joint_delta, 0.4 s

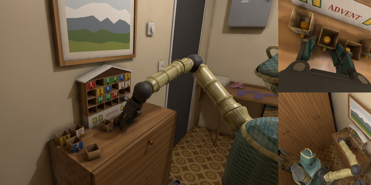R joints 136 36 63 118 -87 -78 93, 696 -107 30, 47 -15 -87, -30 -95 1, 60. Torso joints 386. Camera 368 634 468, 30 -90 -32, -94 -33 3

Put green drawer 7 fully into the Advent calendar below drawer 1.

R498500501499497497503477
